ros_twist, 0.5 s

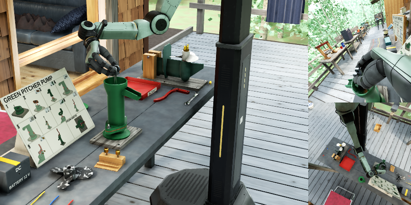R 237 552 1096, -84 1 -55, 1 100 -1, 22, tips 20 35 148, 31 76 149, 9 76 150, -14 52 67. Base. Camera -719 2273 1761, 38 -84 -38, -91 -41 1

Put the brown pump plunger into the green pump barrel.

twist: {linear: {x: 0.000, y: 0.000, z: 0.000}, angular: {x: 0.00, y: 0.00, z: 0.00}}
gripper: {position: 0.041}
thumb: {thumb_x: -0.001, thumb_y: -0.035, thumb_z: 0.004}
index: {index_x: 0.001, index_y: 0.030, index_z: 0.003}
middle: {middle_x: -0.001, middle_y: 0.032, middle_z: 0.004}
ring: {ring_x: 0.000, ring_y: -0.003, ring_z: 0.010}
cmd_vel: {linear: {x: 0.000, y: 0.000}, angular: {z: 0.000}}
